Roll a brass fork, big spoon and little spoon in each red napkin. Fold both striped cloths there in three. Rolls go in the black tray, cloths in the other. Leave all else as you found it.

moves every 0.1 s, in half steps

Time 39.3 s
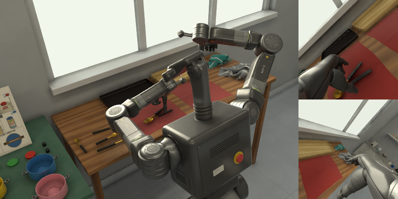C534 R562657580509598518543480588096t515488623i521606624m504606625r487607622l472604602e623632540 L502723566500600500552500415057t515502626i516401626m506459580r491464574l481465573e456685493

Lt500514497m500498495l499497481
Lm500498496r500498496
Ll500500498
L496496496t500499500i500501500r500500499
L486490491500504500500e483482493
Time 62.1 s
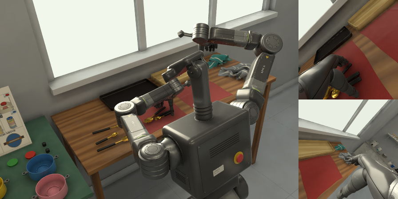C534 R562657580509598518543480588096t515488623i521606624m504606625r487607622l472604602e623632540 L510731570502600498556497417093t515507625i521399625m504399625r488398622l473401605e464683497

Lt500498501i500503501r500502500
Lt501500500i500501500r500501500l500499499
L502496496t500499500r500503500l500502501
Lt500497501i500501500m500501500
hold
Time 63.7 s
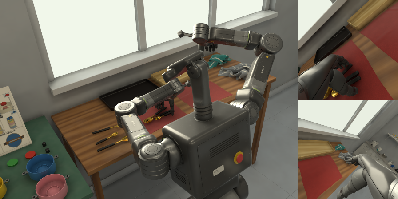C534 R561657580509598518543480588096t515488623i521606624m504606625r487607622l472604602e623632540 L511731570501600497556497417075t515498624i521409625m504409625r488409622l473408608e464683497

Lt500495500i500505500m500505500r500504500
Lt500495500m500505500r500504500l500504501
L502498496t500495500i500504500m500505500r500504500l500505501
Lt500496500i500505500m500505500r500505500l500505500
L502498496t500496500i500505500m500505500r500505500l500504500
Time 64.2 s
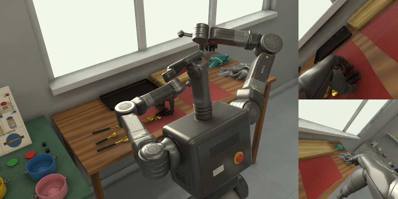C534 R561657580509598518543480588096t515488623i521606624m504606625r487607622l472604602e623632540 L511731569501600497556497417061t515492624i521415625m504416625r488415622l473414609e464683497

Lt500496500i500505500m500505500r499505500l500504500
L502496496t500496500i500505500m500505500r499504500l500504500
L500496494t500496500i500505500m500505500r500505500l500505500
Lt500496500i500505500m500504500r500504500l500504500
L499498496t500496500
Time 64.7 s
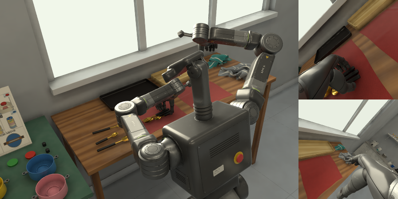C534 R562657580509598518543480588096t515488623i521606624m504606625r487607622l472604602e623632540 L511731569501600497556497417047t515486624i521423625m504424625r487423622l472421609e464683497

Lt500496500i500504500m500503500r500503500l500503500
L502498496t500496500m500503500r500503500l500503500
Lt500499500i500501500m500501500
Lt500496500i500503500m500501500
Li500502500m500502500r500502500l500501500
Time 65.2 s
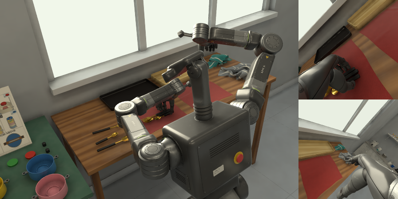C534 R562657580509598518543480588096t515488623i521606624m504606625r487607622l472604602e623632540 L512731569501600497556497417039t515481624i521427626m504426625r487426622l472424609e464683497

Lm500501500l500501500
Lt500499500m500501500r500501500
Lt500499500
hold
hold
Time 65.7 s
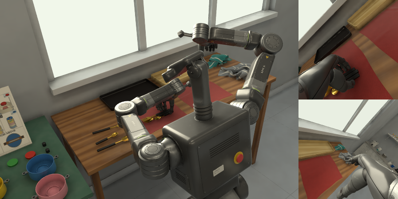C534 R561657580509598518543480588096t515488623i521606624m504606625r487607622l472604602e623632540 L512731569501600497556497417036t516479624i521428625m504428625r487428622l472425609e464683497

hold
Lt499501500i500499500m500499500r500499500l500499500
Lt499504500i500495500m500496500r500495500l500496500
hold
hold
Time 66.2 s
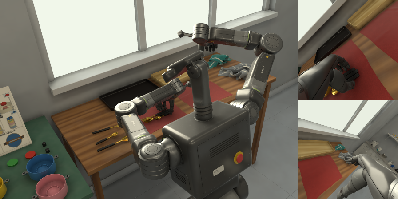C534 R561657580509598518543480588096t515488623i521606624m504606625r487607622l472604602e623632540 L512731569501600497556497417042t515481624i521424626m504425625r487424622l472422609e464683497

Lt500502500
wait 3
R497504497500496500500t500501500i500499500m500499500r500499500l500499500 L500492497
R495512494499492501500t500502501i500498501m500497500r500497500l500498501 L499486496499498499500
R493522493497488500500t500506502i500497501m500498500 L500476497
R490528492496484501500t500504501i500496501m500498500r500498500 L500470497
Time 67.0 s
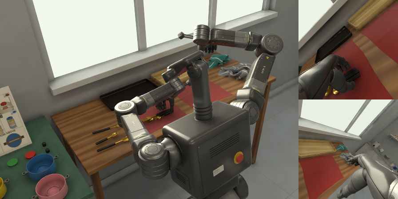C534 R561659580508598517540481590096t515489623i521604625m504605625r488605622l472603603e624634541 L512730568502600497557496418045t515483624i521423626m504424625r487423622l472421609e464682497

R488534492494480500500t500505501r500497500l500498502 L499466496
R486538491494478500500t500512502i500494501m500497500r500494500l500496502 L498464491501500499500i500501500e494470500
R486540491494476500500t500503500i500497500m500495500r500496500l500499501 L492466485e485466495
R486542491494476503500t500502499i500496499m500495500r500495500l500497502e518542514 L487470480t500498500r500501500l500501500e479466492
R486542491494476503500t500499499m500495500r500496500l500498501 L482478474501500499500t500499500m500501500e474478489
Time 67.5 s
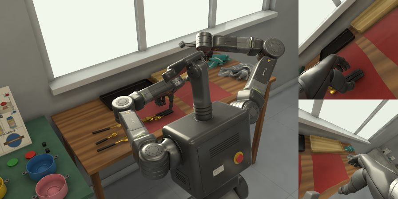C534 R557670578504599514520486597084t515499625i521596626m504599625r488598622l472598605e628641543 L511721566502600497557496418044t515483624i521424626m504424625r487423622l472421609e462676496

R486542491494476503500t500502499i500496500m500495500r500495500l500496502 L479486471m499500500r500502500
R486540491496476501500t500503500i500496500m500495500r500496500 L479492468t500499500i500501500m500501500
R488540489494476500500t500504500i500494500m500495500r500495500l500496502 L479494468501500499500l500501500
R488540489493478501500t500504500i500496500m500495500r500496500l500496501 L480496466t501495500i500503500m500501500r500501500
R486540491493478501500t500506500i500497500m500498500r500494500l500495502 L479496468t500498500i500502500m500502500r500501500l500502500
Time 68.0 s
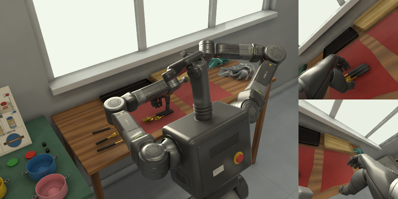C534 R554681576501600509500491600073t515503624i521590625m504592625r488591622l472592608e632649544 L505719559503600499557497418041t515481625i521425626m504425625r487425622l472423609e453675492

R483540491494478503500t501521499i500489500m500495500 L479496468503500500500t500496500i500502500
R482538489496476501500t500503500i500494500r500496500l500495501 L478494466t499500500m500502500r500501500
R478540485496476501500t500501500m500495500r500496500 L479496465t500501500r500501500
R474540480496476501500t499498500i500498500m500495500r500495500l500497500 L479494468t500501500i500501500m500501500r500502500l500501500
R467542476496476501500m500495500r500495500l500497499 L479496468501500499500e473496479
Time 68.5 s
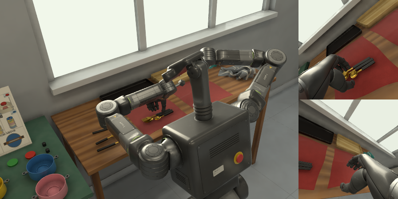C534 R549692574499600504480496598057t515511624i521582625m504585625r488584622l472585610e633654545 L500719551503600500557498418037t515479625i521427625m504427625r487426622l472424609e446675487

R463540474497476503500t500504500i500495500m500495500r500495500l500496500 L479494468t500499500l500501500e473494479
R462540473497476503500t500504500m500495500r500496500l500496500 L478496466m500501500
R462542473496476501500t500504500i500495500m500495500r500495500l500495500 L478496466m500500501r500501500l501501500
R462538473497478503500t500504500i500496500m500495500r500496500 L479496468501500499500t500495499i500503500m500501500
R460540471497476503500t500504500i500495500m500495500r500495500l500496500e482498510 L480496466t500498500i500502500m500502500r500502500l500502500
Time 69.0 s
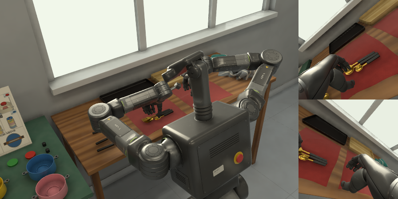C534 R541702568497600501462498593046t515516624i521576625m504578625r488577622l472579609e630656548 L496718545504600501557499418036t515479625i521428625m504428626r487428622l472426609e439675482

R463540471497476503500t500504500i500496500m500495500r500496500l500496500 L480498466501500499500t500496499i500502499m500502499
R465540473496476501500t500504500i500495500m500495500r500495500l500495500 L479498468t500499500i500501500m500502500r500502500l500502500
R467540476496482501500t500504500m500495500l500495500 L479502468t500497500i500502500m500501500
R471544480497486500500t500504500i500497500m500495500r500496500l500496500 L480508469499500499500t500500501i500501500m500502500r500502500l500502500
R480546483497492500500m500499500 L484514474t500499500m500501500
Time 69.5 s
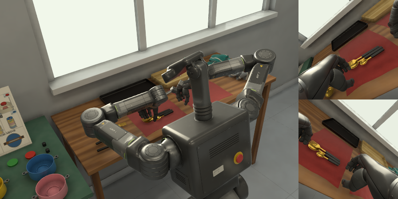C534 R531714561497600497445501583032t515523624i521569625m504570625r488570622l472572609e625656552 L490719536505600502557499418028t515474624i521432625m504430625r488431622l472428609e433676475

R485544487t501513497i500493499m500497499r500498500l500498500 L488516478497500497500t500497500i500502500m500502500l500502500e488506484
R491536490497500500500t500501500i500499500m500498500 L491516484t500498499i501500500m500501500r500501500
R495526491t500507498i500497499m500497499 L493510490t500496499i500501500
R499514496499500499500t501515496i500492498m500495499 L496506493499500499500t500501500m500501500
R499504496t499497501i500501501m500500501 L499500496
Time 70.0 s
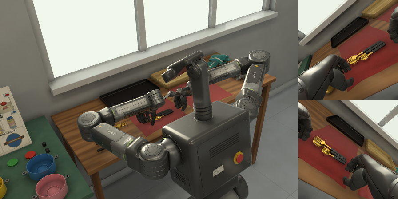C534 R529722559497600495444503583020t516530623i521565625m504567625r488568622l472570609e622658554 L488722533506600501557497418024t515471624i521433625m504432625r488432621l472430609e430678472

Rt499493502i500504501m500502501
hold
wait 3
R499496499
hold
R497496497
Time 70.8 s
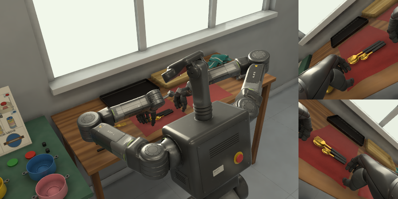C534 R529722559497600495444503582025t515527624i521567625m504568625r488568622l472570609e621658554 L488723533507600500557496418025t515473624i521433625m504433625r488432621l472430609e430678472

hold
hold
hold
R500502497 L500502497
R500506497 L500506497
R500512497 L499512499
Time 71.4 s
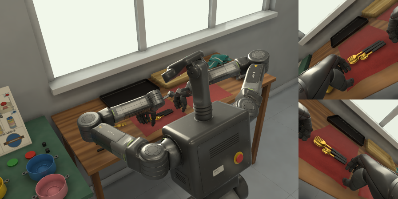C534 R529723559497600495444503583025t515527624i521567625m504568625r488568622l472570609e621658555 L488723533507600500557496418025t515473624i521433625m504433625r488432621l472430609e430679472

R499516499 L499516499
R500520497 L499518499500500503500
R500522497 L500520497
R500520497 L500520497
R500518497 L499518499
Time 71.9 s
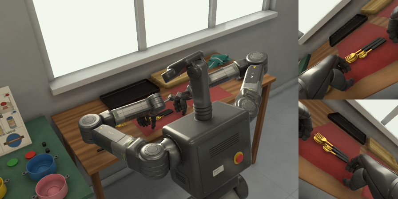C534 R529728559497600494444503583025t515527624i521567625m504568625r488568622l472570609e620661555 L488728533505600500557497418025t515473624i521433625m504433625r488432621l472430609e431681473

R499514499 L497514497
R500510497 L499510499
R501504499
hold
R499498499
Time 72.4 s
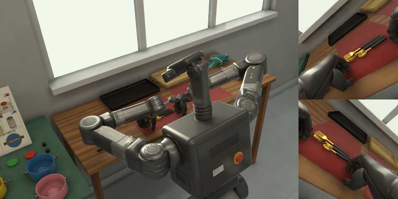C534 R529731559497600494444503583025t515527624i521567625m504568625r488568622l472570609e620662556 L488731533505600500557497418025t515473624i521433625m504433625r488432621l472430609e431683473

hold
hold
R500498497
R500500497 L500502497
R500504497 L500504497
R500504497 L500506497
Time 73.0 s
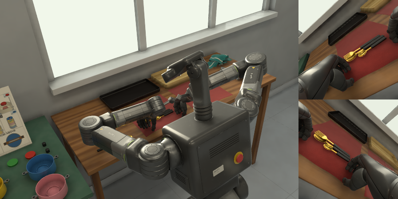C534 R529732559497600495444503583025t515527624i521567625m504568625r488568622l472570609e619662556 L488731533505600500557497418025t515473624i521433625m504433625r488432621l472430609e431683472

R500504497 L500504497
R500504497 L500504497
R500506497 L500504497
L500506497
R500504497499502499500
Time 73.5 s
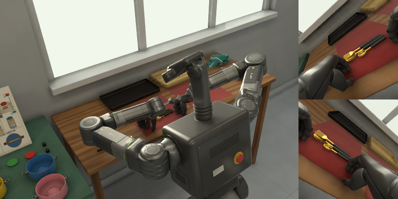C534 R529732559497600495443502582025t515527624i521567625m504567624r488568622l472570609e619662556 L488732533505600501557498418025t515473624i521433625m504434625r488432621l472430609e431684472

Rm499501501 L500504497m500499501
Lm500498501
hold
Ri501501501m500501502 Li501499501
Rm500502502 Lm500498502
hold
Rt500501500i500499500m500500501r500499500l501498500 Li500501500r500501500l500501500
Rt501505499i500497499m500499500r500494500l501494500 L499504499t500497499i500502499m500500501r500505500l500506500
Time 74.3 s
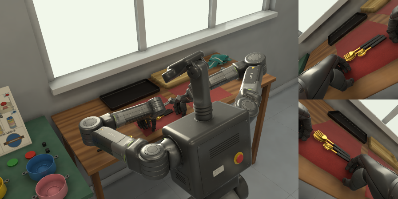C534 R528732559497600495444502583024t515527624i521566626m504566625r488568622l472569609e619662556 L488732533505600501557498418024t515473624i521434625m504434625r488433621l472431609e431684473

R500504497t501511497i500494498m500498499r500493500l500493500 Lt500501500i500501500r500504500l500504500
R500502500t502519494i499490497m500495498 L499504499t500499500i500501500m499500500r500504500l500504500
R500502500t502524491i499487496m500494498 L499502499t501491498i500505499m500502500r500503500l500503500
Rm500495499 L497502500t502482495i500509497m500503499
R497500500t499485506i501507503m500504503l500501500 L497502500t500502501i500499501m500499501r500501500
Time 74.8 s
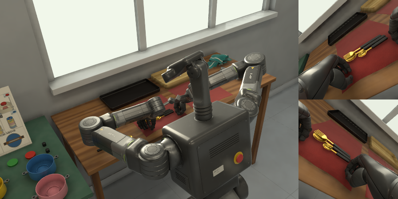C534 R528733560498600495444503583000t516548618i520557623m504559623r488561621l472563609e619662557 L488732534505600500557497418007t516461621i521441623m504437624r488439622l472437609e431684472

Rt499485507i501504503m500501503 L497502500t499503502i500500501m500503501
R497500500t500492504i500503502m500503502r500498500l500498500 Lt499504502i500498501m500500501r500502500l500502500
R499502501t500497501i500503501r500499500 L496502501t499503501i500499501m500499501r500501500l500501500
R497504503t500502500i500501501m500502501r500498500 Lt500497501i500503501m500503501r500502500l501502500
Rt501512497i500496499m500499500r500497500l501497500 L497502503r500502500
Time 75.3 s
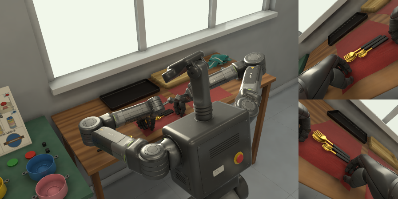C534 R528732560497600495444503583008t516536624i521558625m504560624r488559622l472561609e618662557 L487732534505600501557497418011t515467625i521441625m504440625r488440622l472439609e430684472

R497504500t502522492i500491497m500496499 Lt500495500i500503500m500504501r500503500l500503500
R497504500t503525488i499488495m500494498r500497500l500497500 L499504501t500495498i500503499m500501500r500505500l500505500
R497502500t502518491 L497504500t501484495i500508498m500503499r500506500l500506500
R497502500 Lt502476490i499512495m500505498
R499502501r500499500l500499500 L497502500t503476489i499513495m500505498
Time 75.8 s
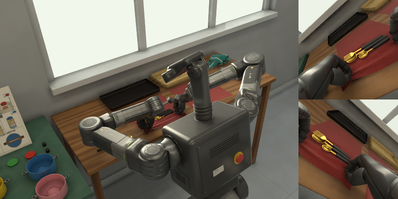C534 R527732561497600495444503583000t514548620i520555624m504555622r488556622l472558609e618662557 L487732535505600500557497418000t515454621i521447624m504445624r488447622l472445609e430684472

R499502501i500489496m500498500r500499500 Lm500504498r500502500l500501500
Rl500499500 L499504499i499512495l500501500
Rt504516492r500499500 L499504499t504484492m500504498
Rm500498499l500499500 Ll500501500
Li499513495
R499504499
Lr500501500
Lt505483492m501504499l500501500
Rr500499500 Li499513494
hold
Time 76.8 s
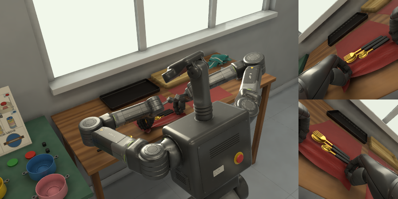C534 R527732561497600495444503583000t515548620i521555624m504554623r488554622l472556609e618662557 L487732535506600501556497418000t513452621i520447625m504447624r488450622l472448609e430684472

R499500499 L499500499499500499500m500504498r500501500
R499496501497498497500 L497496500496500498500
R497490503496498496500i499489496 L494492503494500497500
R496484504495500494500 L494486503494502497500i500514494
R496480504493500495500 L493480504493502495500t505483492
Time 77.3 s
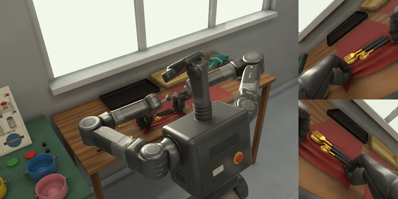C534 R527731562500600492444507583000t515549620i521556625m504554623r488553622l472556609e617661557 L486731536507600497556494417000t513451620i521447625m504447624r488450622l472448609e430683472

R494478505493500495500i499487495m500498500l500499500 L493478504493500495500
R494478508492500494500t500489505i500502501m500504503 L493480507492500494500l500501500
R494484508493500495500t500494505i500497501m500499503r500495500l500495500 L494486505493500495500m500505498
Rm500498502l501494500
Rt500503501i500494500m500495500r500495500
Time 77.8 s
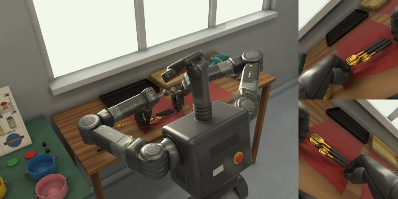C534 R526728564504599486444514582000t515542625i521554626m504554626r488549622l472551609e615659557 L485728538511599491555487418000t513450620i523448625m504448624r488450622l472449609e430682472

Rt501507497i500495498m500498498r500501500l501501500
Rt502516494i499490496m500496498
Rt503521490i499487494m501495497 Lr500501500
Rt503520491l500502500 Lm501504498
R499498496t502509495i500494497m500498499r500503500l500503500 Lt504485492r500499500l500498500
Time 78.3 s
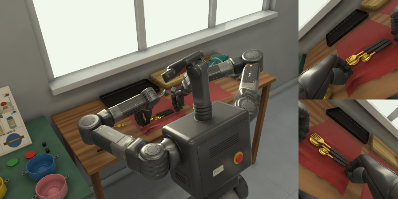C534 R526728564503599486444513582000t514547623i522553626m504552625r488551622l473553609e615659557 L485728537511599491556487418000t514449620i523448625m504448624r488451622l472449609e430682472

R500496494501500501500t501495499i500502499m500503500r500506500l500505500 Lr500498500
R500496492t500487501i500507500m500507501r500508500l500505500
R502496490504500502500t500490501i500505501m500505501r500505500l500505500 Lt503491496i497510496m500502499
R501496489504500502500t500488501i500509501m500508501r500507500l500508500 Lt502499499i498505498m500500501
R501496489506500503500t500494500i499504500m500505500l500506500 Lt501508502i499501500m500497501
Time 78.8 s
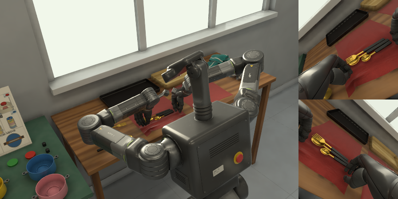C534 R526727563502599488444511582009t514535624i522560626m504558625r488559622l473560609e616659557 L485728537511599491556487418000t514450621i522447625m504447624r488449622l472447609e430682472

R501498489t500492501i499508500m500508500r500508500l500508500 Lt501508502i500501500
R502500490504500502500t500497501i500503500m500503500r500503500l500503500
R502502490504500502500t501494501i500506500m500507500r500507500l500507500
R502506490506500503500t501497500i500502500m500503500r500503500l500504500 Li500501500
R502508490t501494500i500506500m500507500r500507500l500507500 Lt500506502i500501501m500500501
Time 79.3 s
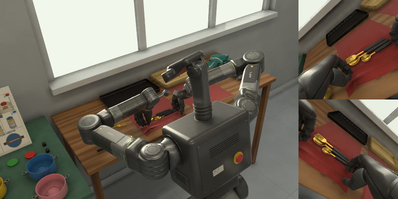C534 R526728561500600492444507582026t515526625i521568626m504568625r488568622l473570609e617660557 L485728537511599491556487418000t514457622i522447626m504445625r488449622l472447609e430682472

R502508493503500503500t500498500i500502500m500502500r500502500l500502500 Lt500502502i500502501m500504501
R502508493503500503500t500494500i500505500m500505500r500505500l500505500
R500506494503500503500t500497500i500502500m500502500r500502500l500502500 Lt501497500
R500504494504500502500t500495500i500504500m500504500r500504500l500504500 Lt501494498i499504499m500503499
R500502494 Lt503483494i498509496m500505497
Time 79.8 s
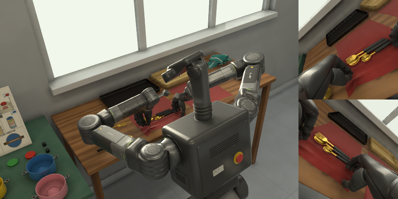C534 R526730560498600494444503583037t515520625i521573626m504573625r488574622l473576610e617661557 L485728537511599491556487418000t514459624i522450626m504449626r488449622l472447609e430682472

Lt503479492i498511495m501506497
Lt502489496i499507497m501503498
R499498499 Lt501500500i501502500m500501500
Lt501501499m500500499
Lm500501500
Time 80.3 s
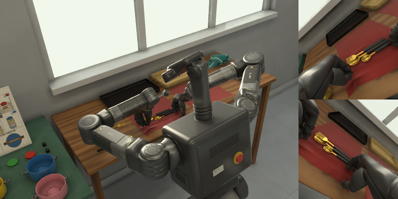C534 R527731560498600495444503583041t515518625i521575626m504575625r488576622l473577610e617662557 L485728537511599491556487418000t514458623i522449626m504449625r488449622l472447609e430682472

R500500497
R500502497 Lm500501500
R500504497
R500504497
R499504499
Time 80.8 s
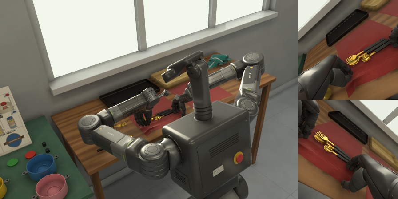C534 R527732560498600495444503583041t515518625i521575626m504575625r488576622l473577610e617662557 L485728537511599491556487418000t514459623i522450626m504450625r488449622l472447609e430682472

R497504497
R499506496
hold
R502504496m500502501 Lt501497500
Ri500501500 Li499502499
hold
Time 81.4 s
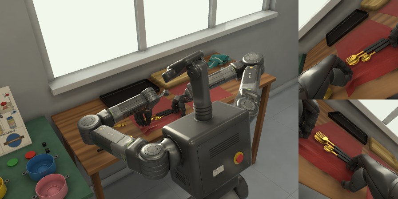C534 R526732560497600496444502583041t515518625i521575626m504574625r488576622l473577610e617662557 L485728537511599491556487418000t514458623i522450626m504450625r488449622l472447609e430682472

Rm500502501
Li499503499
R500502497m500503501
Ri500501499
hold
Rt500504500i500499500m500501501r500496500l500496500 Li500503499
R500504497t501509498i500495500m500499500r500494500l500494500 Li500502499
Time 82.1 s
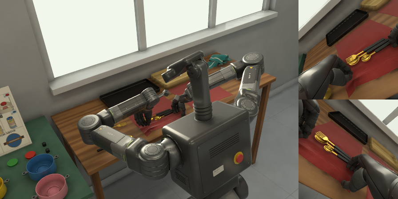C534 R526732560497600496444502583039t515520625i521575625m504574625r488574622l472575610e617662557 L485728537511599491556487418000t514458624i521449626m504450625r488449622l472447609e430682472

Rt500503500i500497501m500497501r500497500l500498500
R499504499t500509498i500497499m500498500r500497500l500498500 Lt501498499
Rt501518495i500492498m500495499r500498500l500498500
Rt502523494i499489498m500494499r500497500l500497500
Rt502519494i499490498m500494499l500497500
